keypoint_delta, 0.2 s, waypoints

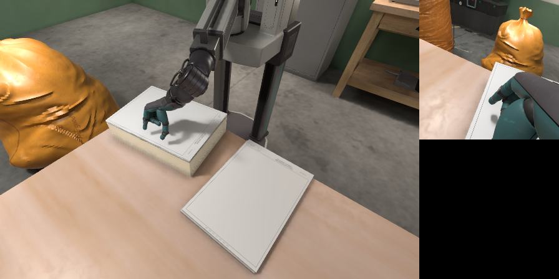R -187 522 515, -21 92 -34, -83 2 56, 40, tips 15 7 122, 15 88 122, 6 36 87, -8 31 79, -18 32 70. Camera 656, 0 74 67, 100 0 0

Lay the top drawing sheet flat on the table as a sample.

R501506500504500497497500502t500501500i500500500m500499500r500499500l500501500
